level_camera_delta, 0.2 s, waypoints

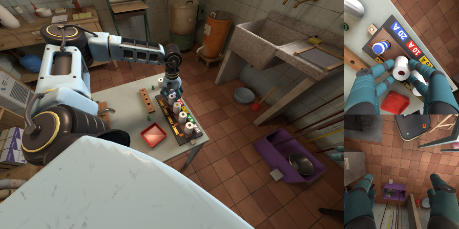R 455 293 20, 0 100 0, -54 0 84, 112, tips 19 -66 131, 19 66 131, -19 66 131, -19 -66 131. L -1 462 415, 0 100 0, 95 0 -31, 27, tips 19 21 130, 19 -22 131, -19 -21 131, -19 22 131. Base. Head 35 57. Camera 547, 0 84 54, 100 0 0

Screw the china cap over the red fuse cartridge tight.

R500500500 L500501500500431500502t499502500i500499500m500498500r500502500 B500500500
